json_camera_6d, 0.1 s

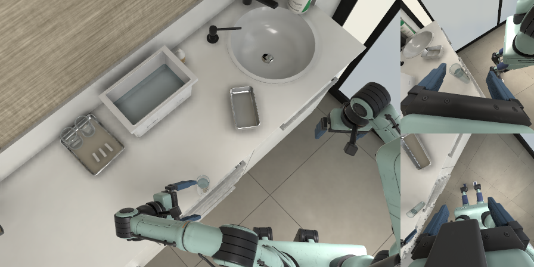R 377 1 1088, -1 33 94, 100 5 -1, 94. L -22 197 1164, 74 -16 66, 12 99 10, 94. Camera 1343, 1 -33 -94
{"right": {"position": [0.377, 0.001, 1.088], "rotation": [0.049, -0.943, 0.330, 0.999, 0.048, -0.011], "gripper": 0.094}, "left": {"position": [-0.022, 0.197, 1.164], "rotation": [0.666, -0.001, -0.746, 0.117, 0.988, 0.103], "gripper": 0.094}}

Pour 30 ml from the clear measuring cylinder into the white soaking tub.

{"right": {"position": [0.377, 0.001, 1.088], "rotation": [0.049, -0.943, 0.330, 0.999, 0.048, -0.011], "gripper": 0.094}, "left": {"position": [-0.026, 0.208, 1.181], "rotation": [0.547, -0.262, -0.795, 0.445, 0.896, 0.011], "gripper": 0.094}}
